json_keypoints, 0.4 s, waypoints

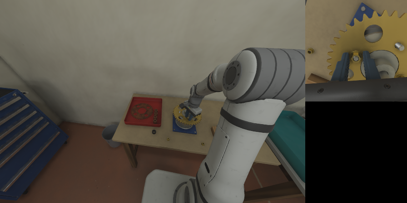R 494 -1 146, 0 0 -100, 80 61 0, 24. Base. Head 10 42. Camera 6 165 703, 73 13 -67, 18 -98 0
{"arm": {"points": [493.8, -1.5, 266.3, 476.8, -14.7, 146.2, 511.8, 11.9, 146.4]}, "base": [0.0, 0.0, 0.000], "head": [0.176, 0.734]}

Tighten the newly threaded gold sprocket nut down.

{"arm": {"points": [493.5, -1.6, 266.5, 483.7, -20.9, 146.4, 504.3, 18.0, 146.5]}, "base": [-0.1, 0.0, 0.000], "head": [0.174, 0.732]}
